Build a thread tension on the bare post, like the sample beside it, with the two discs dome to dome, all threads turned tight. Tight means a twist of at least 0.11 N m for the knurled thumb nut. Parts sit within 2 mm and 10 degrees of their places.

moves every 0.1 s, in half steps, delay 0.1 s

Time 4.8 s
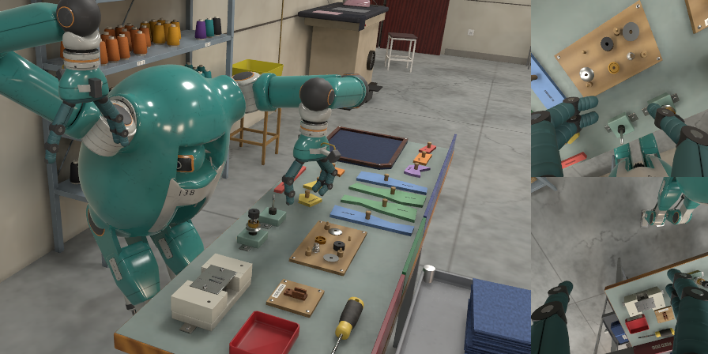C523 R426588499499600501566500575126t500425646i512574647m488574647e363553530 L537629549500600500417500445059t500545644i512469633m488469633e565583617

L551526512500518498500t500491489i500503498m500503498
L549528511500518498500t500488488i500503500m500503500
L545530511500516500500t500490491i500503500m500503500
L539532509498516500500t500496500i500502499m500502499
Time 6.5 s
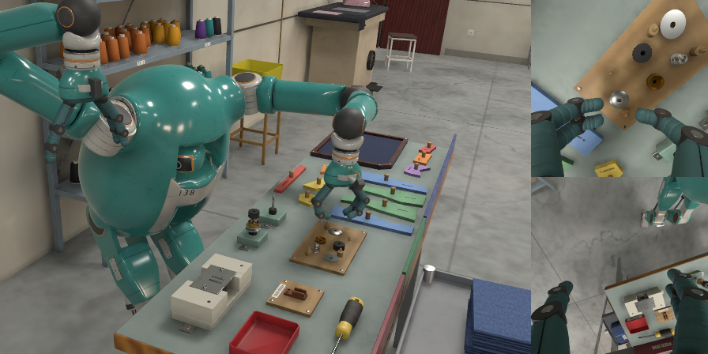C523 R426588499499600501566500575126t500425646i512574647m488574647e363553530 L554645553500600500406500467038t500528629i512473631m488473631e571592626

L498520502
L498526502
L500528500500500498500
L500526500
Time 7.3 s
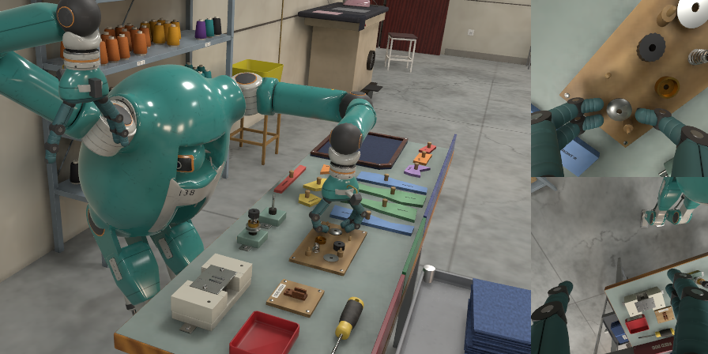C523 R426588499499600501566500575126t500425646i512574647m488574647e363553530 L554654553501600500406501467038t500528629i512473631m488473631e571597626

hold
hold
Lt500496500i500504500m500504500
Lt500495500i500505500m500505500
Li500505500
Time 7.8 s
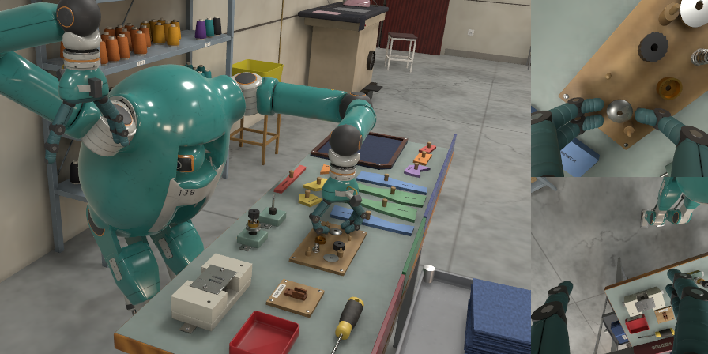C523 R426588499499600501566500575126t500425646i512574647m488574647e363553530 L554655553501600500406501467033t500525629i512475631m488475630e571597626

Lt500497500i500505500m500505500
Li500505500m500505500
Lt500498500i500505500m500505500
Lt500500501i500505500m500500501
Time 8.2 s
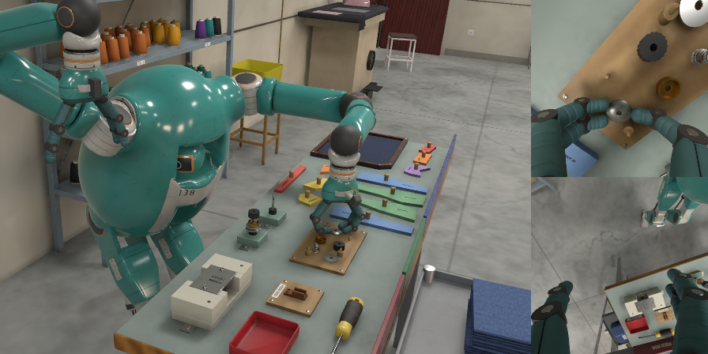C523 R426588499499600501566500575126t500425646i512574647m488574647e363553530 L554655553501600500406501467026t500523630i512481631m488480631e571597626

Lt500500499i500501500m500501500
Lt500498499i500502499m500502499
Lt500496497i500503498m500503498
hold
Lt500494497i500505498m500505498
Lt500494498m500505499
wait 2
L500498500
L500494500
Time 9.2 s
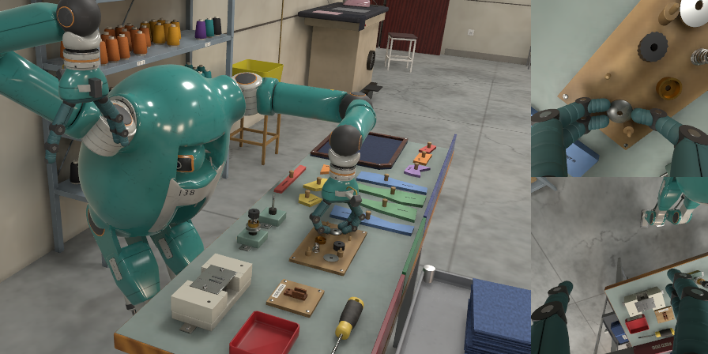C523 R426588499499600501566500575126t500425646i512574647m488574647e363553530 L554655553501600500406501467026t500523629i512481631m488480630e571597626

L500488500
L500480500
L500476500
L498470502500502500500
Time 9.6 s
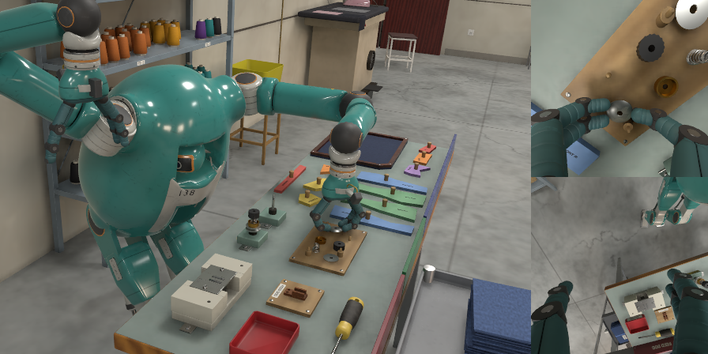C523 R426588499499600501566500575126t500425646i512574647m488574647e363553530 L554652553500600500406500467026t500523630i512481631m488480631e571596626

L491462504500512500500
L482454507500522500500
L468452510500530500500
L457456514500534500500
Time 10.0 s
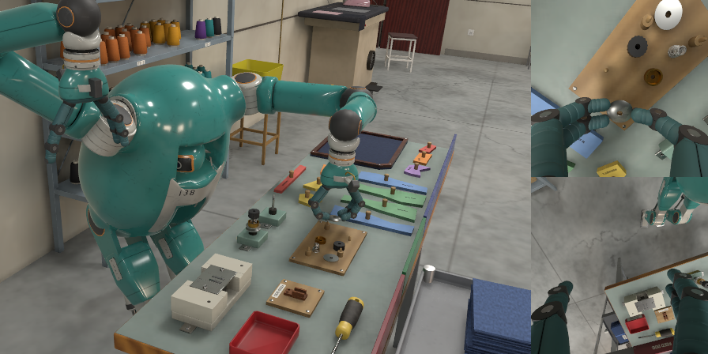C523 R426588499499600501566500575126t500425646i512574647m488574647e363553530 L552643554501600500402501478026t500523630i512481631m488480631e571591626

L447464521500534500500
L443470522500534500500e498476502
L439478523502534500500e496480497
L437484523502536500500
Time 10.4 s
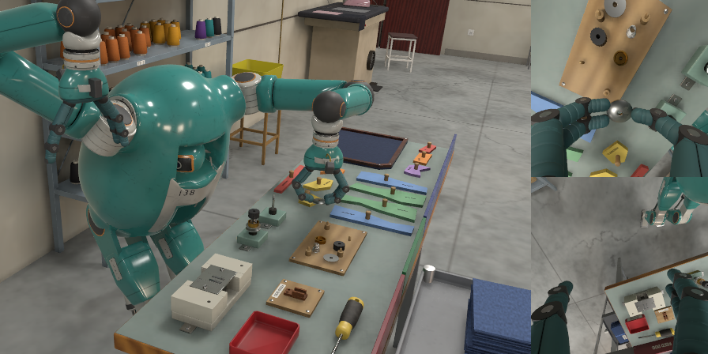C523 R426588499499600501566500575126t500425646i512574647m488574647e362553530 L540636559501600499400501503026t500523630i512481631m488480631e570587626

L437492523502536500500
L436496525500534500500
L436500525500534502500
L439504523500534502500
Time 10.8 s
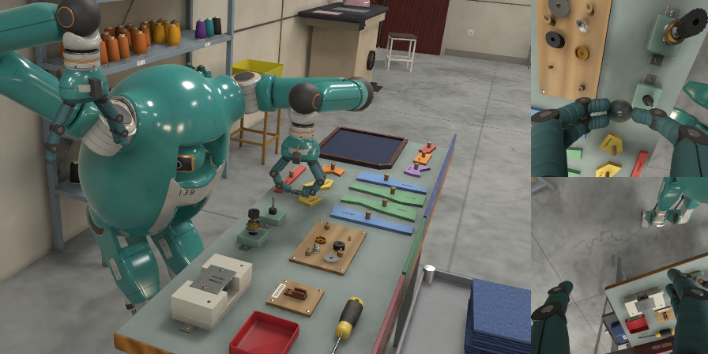C523 R426588499499600501566500575126t500425646i512574647m488574647e362553530 L527634564501600500404501529026t500523630i512481631m488480631e569586624

L448510519502528500500
L461514513502522500500
L478516506500512500500
L493516503
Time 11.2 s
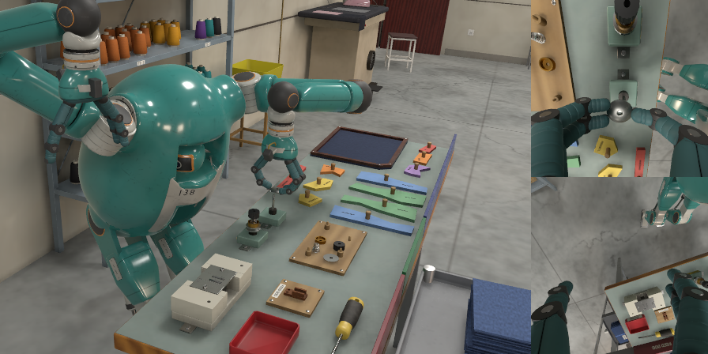C523 R426588499499600501566500575126t500425646i512574647m488574647e362553530 L517636568501600500412500547026t500523630i512481631m488480631e568588620

L500510500
hold
hold
hold
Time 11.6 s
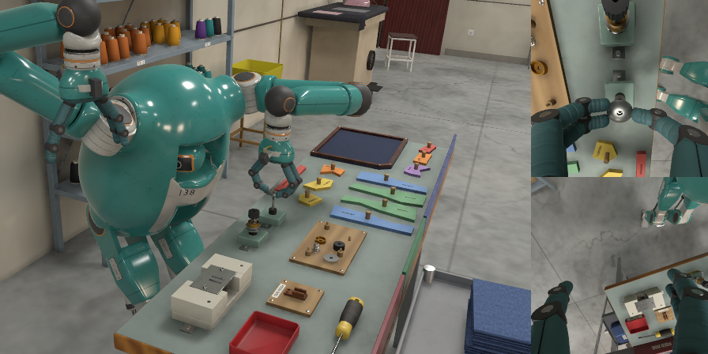C523 R426588499499600501566500575126t500425646i512574647m488574647e362553530 L516638568501600500412501547026t500523630i512481631m488480631e568589620

L502500502
L501500504500500502500
L501504504
L502508502
L500512500
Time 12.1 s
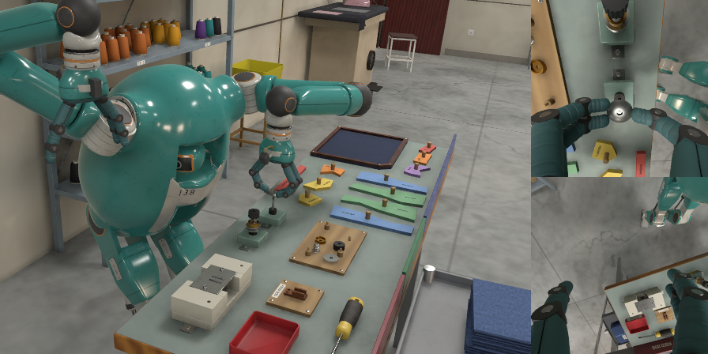C523 R426588499499600501566500575126t500425646i512574647m488574647e362553530 L516639568500600500412500547026t500523630i512481631m488480631e569590621

L500512500m500506497
L500512500
L500512500
L500512500
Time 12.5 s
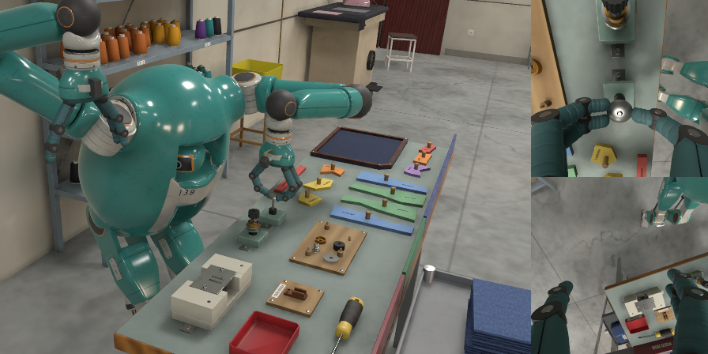C523 R426588499499600501566500575126t500425646i512574647m488574647e362553530 L516641568500600500412500547026t500523630i512481631m488480631e569591621

L500510500
L500510500
L500512500
L500512500
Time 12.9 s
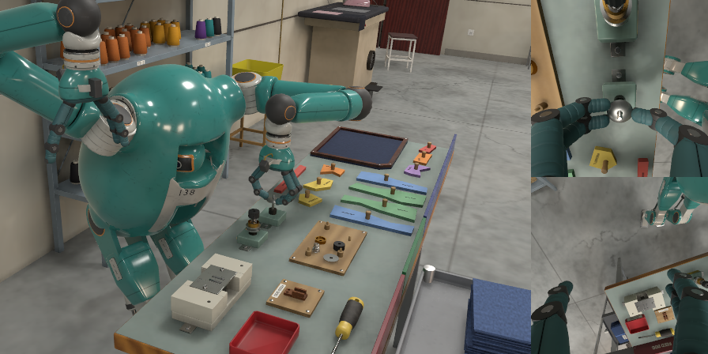C523 R426588499499600501566500575126t500425646i512574647m488574647e362553530 L516644568500600500412500547026t500523630i512481631m488480631e569593622

L500510500
L500512500
L500512500
L500512500
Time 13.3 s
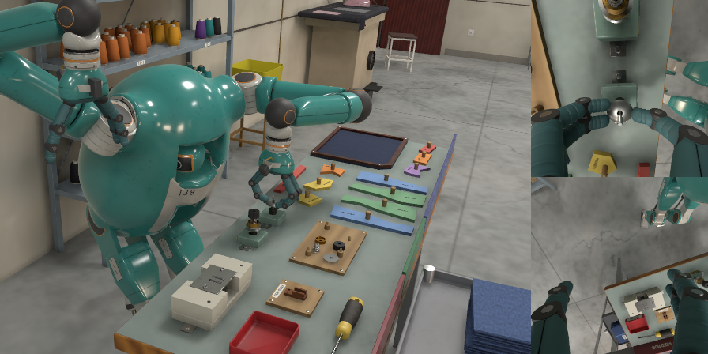C523 R426588499499600501566500575126t500425646i512574647m488574647e362553530 L516646568500600500412500547026t500523630i512481631m488480631e569594622

L500510500
L500508500
L500506500
L500504500
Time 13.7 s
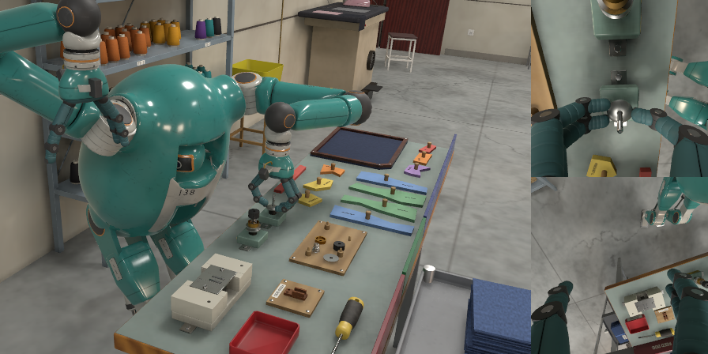C523 R426588499499600501566500575126t500425646i512574647m488574647e362553530 L516648568500600500412500547026t500523630i512481631m488480631e569595622

L500504500
hold
hold
Lt500495498i500504499m500505498
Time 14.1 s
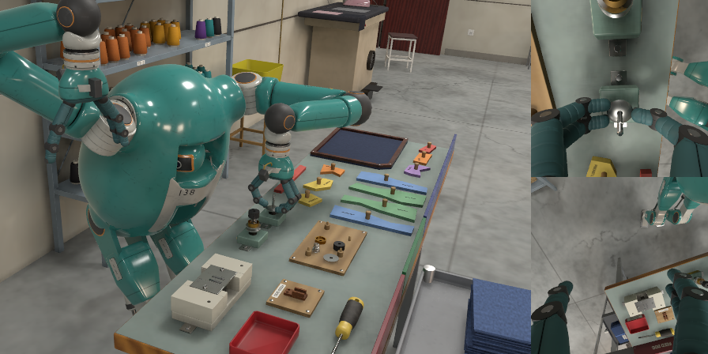C523 R426588499499600501566500575126t500425646i512574647m488574647e362553530 L516649568500600500412500547026t500523630i512481631m488480631e569595622

L500502500502504500500t500497499i500502500m500503499
L500502500502506500500t500501500i500499500m500499500
L500502500500506500500t500502500i500498500m500498500
L500502500500506500500t500503500i500496500m500497500
L500500500500508500500t500504500i500495500m500496500
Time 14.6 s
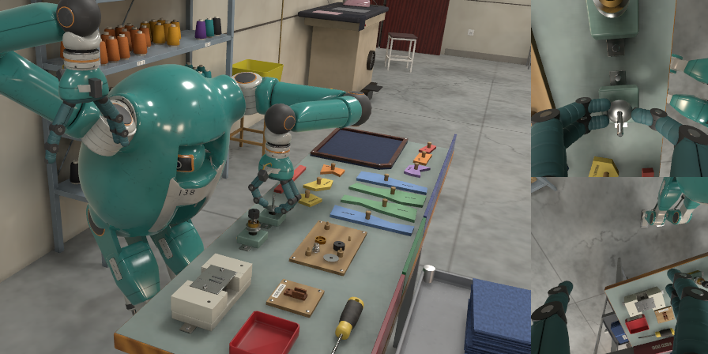C523 R426588499499600501566500575126t500425646i512574647m488574647e362553530 L516649568499600500414499551028t500524630i512480631m488479631e569596621

L500498500500508500500t500502500i500495500m500496500
L500488500t500503500i500495500m500495500
L500476500
L500464500t500501500
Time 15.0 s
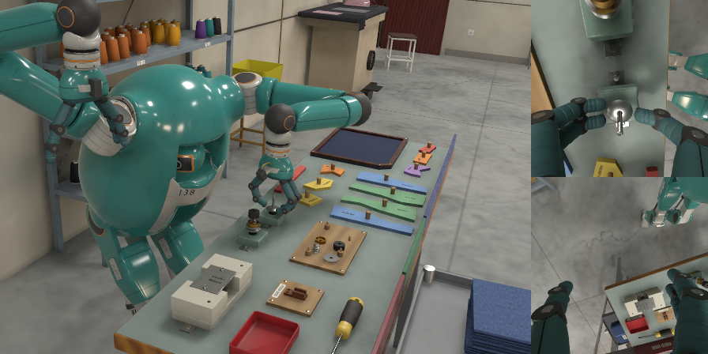C523 R426588499499600501566500575126t500425646i512574647m488574647e362553530 L516647568499600500416499554036t500528630i512474631m488474631e569594621

L503456496500502500500e498468500
L517454477500512500500
L533460453500524500500
L543472435500532500500
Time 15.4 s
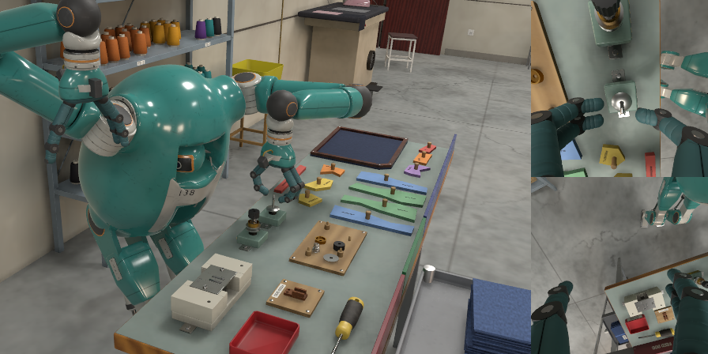C523 R426588499499600501566500575126t500425646i512574647m488574647e363553530 L520637563499600500421499562038t500528630i512473631m488473631e568589620

L550484428500534498500
L553494427498536498500
L553498425498536500500
L553504425500536500500
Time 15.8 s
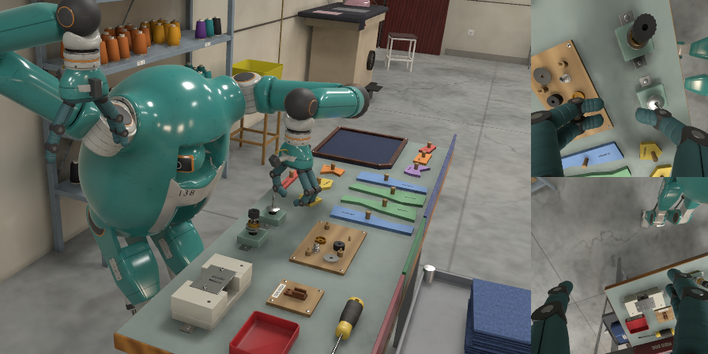C523 R426588499499600501566500575126t500425646i512574647m488574647e363553530 L529635550500600500437499578038t500528630i512473631m488473631e564589613

L551510424498536498500
L551516426498536498500
L550520428498536498500
L547530434498534500500
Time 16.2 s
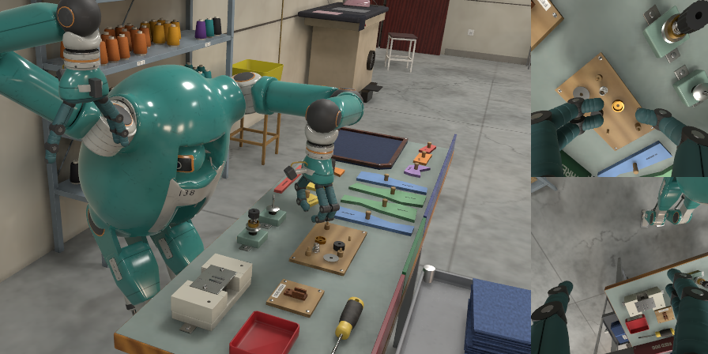C523 R426588499499600501566500575126t500425646i512574647m488574647e363553530 L540637534499600501459499591038t500528630i512473631m488473631e558591603

L542536441498532500500
L529536457498526498500
L517530473498518498500
L509522487
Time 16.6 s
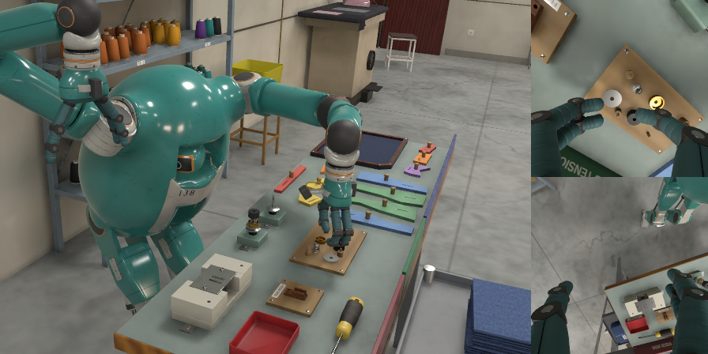C523 R426588498499600501566500575126t500425646i512574647m488574647e363553530 L547645523500600501480499598038t500528630i512473631m488473631e551594596

L503514496
hold
hold
hold
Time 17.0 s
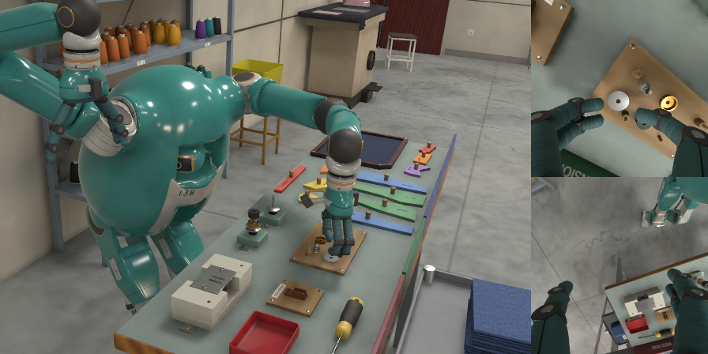C523 R426588499499600501566500575126t500425646i512574647m488574647e363553530 L548647522500600500481500598038t500528630i512473631m488473631e551595596

L502508500
L502518500
L502524498
L500524498
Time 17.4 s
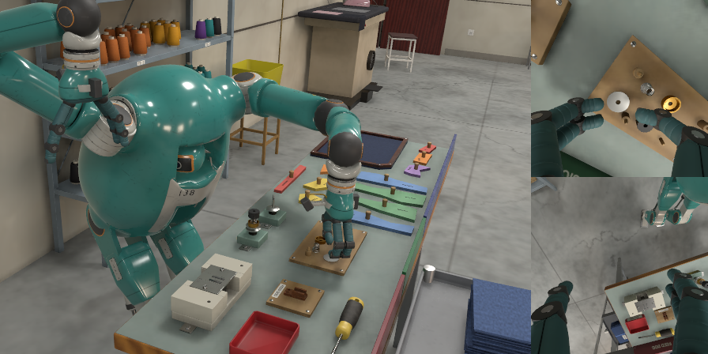C523 R426588499499600501566500575126t500425646i512574647m488574647e363553530 L549650522500600500481500598038t500528630i512473631m488473631e551596596

L500522500
L500518500
L500514500
L500510500
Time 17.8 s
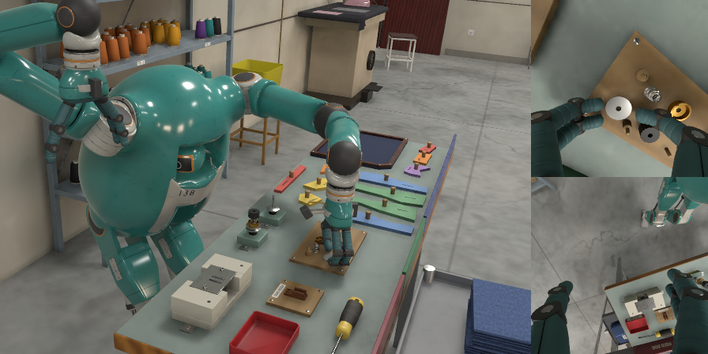C523 R426588499499600501566500575126t500425646i512574647m488574647e363553530 L549654522500600500481500598038t500528630i512473631m488473631e551598596

hold
hold
Lt500494500i500504500m500504500
Li500505500m500505500
Li500505500
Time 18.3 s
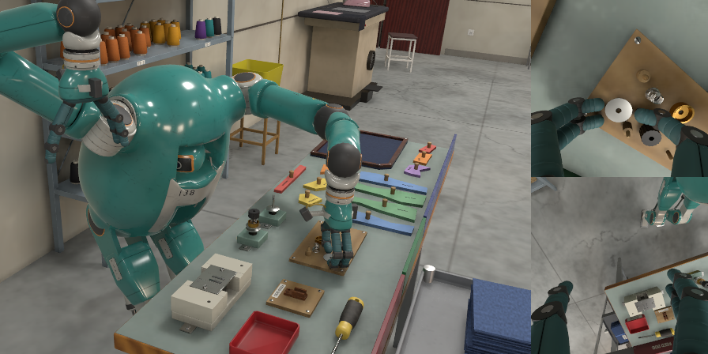C523 R426588499499600501566500575126t500425646i512574647m488574647e363553530 L549655522500600500481500598032t500524630i512476631m488475631e551599596

Lt500497500i500505500m500505500
Li500505500m500505500
Lt500503500i500499500m500505500
Li500499500m500505500
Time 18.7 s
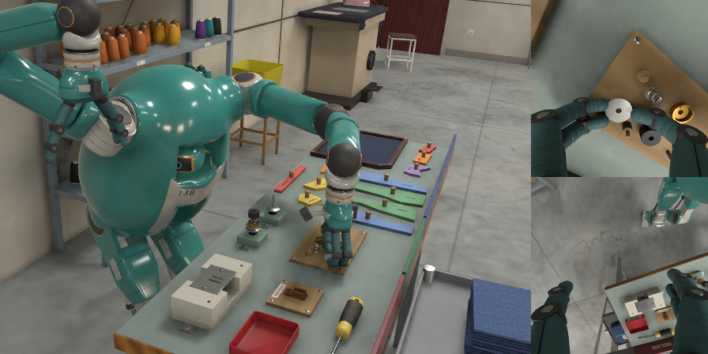C523 R426588499499600501566500575126t500425646i512574647m488574647e363553530 L549654522500600500481500598026t500523630i512479631m488481631e551598596

Lm500505500
Lt500497499i500502499m500500499
Lt500496499i500503499
hold
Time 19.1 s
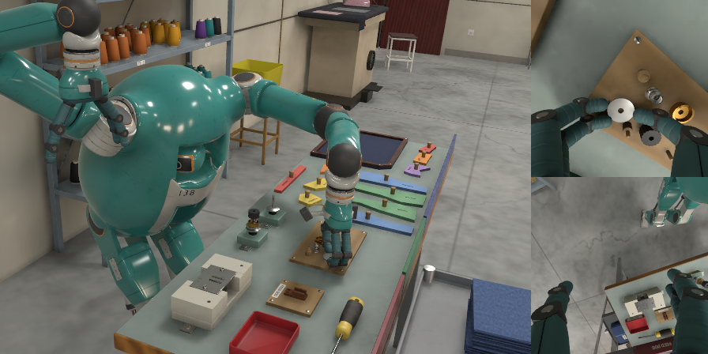C523 R426588499499600501566500575126t500425646i512574647m488574647e363553530 L549655522500600500481500598026t500524629i512479630m488482630e551599596

Li500503500m500501500
hold
hold
L500494500i500502499
L500484500
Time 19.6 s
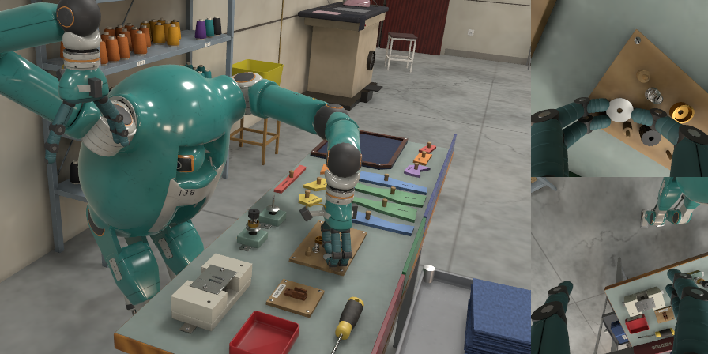C523 R426588499499600501566500575126t500425646i512574647m488574647e363553530 L549654522500600500481500598024t500523629i512480631m488482630e551598596

L500474500t500497499i500502499m500502499
L500464502t500498500
L491454515500488500500
L480446529500476500500t500497499
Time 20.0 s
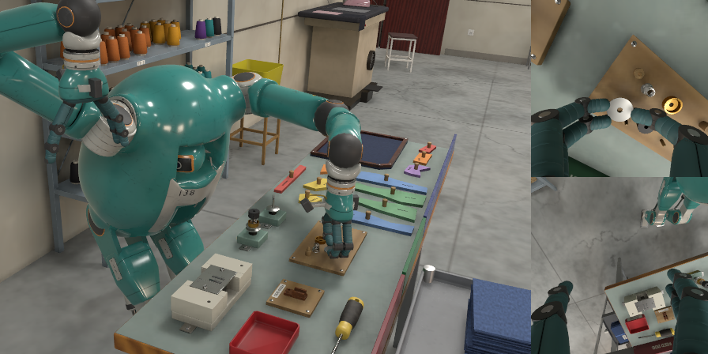C523 R426588498499600501566500575126t500425646i512574647m488574647e363553530 L548647523500600500478500598024t500523630i512480630m488483630e552594597

L469448547500470500500i500502499
L458454561500466500500
L452464570500462502500i500503499
L449472574502462502500m500503499
